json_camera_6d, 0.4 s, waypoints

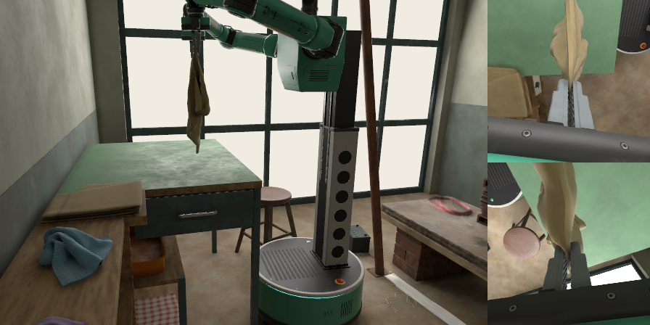R -247 -529 1775, -1 97 26, -100 1 -7, 6. L -190 -455 1444, 0 97 25, 100 -1 6, 4. Base. Camera 1225, 1 -97 -25
{"right": {"position": [-0.247, -0.529, 1.775], "rotation": [0.067, 0.256, -0.964, -0.998, 0.011, -0.066], "gripper": 0.006}, "left": {"position": [-0.190, -0.455, 1.444], "rotation": [-0.062, -0.250, 0.966, 0.998, -0.011, 0.061], "gripper": 0.004}, "base": [0.000, 0.000, 0.000]}

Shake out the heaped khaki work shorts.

{"right": {"position": [-0.247, -0.565, 1.766], "rotation": [0.067, 0.256, -0.964, -0.998, 0.012, -0.066], "gripper": 0.007}, "left": {"position": [-0.190, -0.492, 1.436], "rotation": [-0.062, -0.251, 0.966, 0.998, -0.010, 0.062], "gripper": 0.006}, "base": [0.000, 0.000, 0.000]}
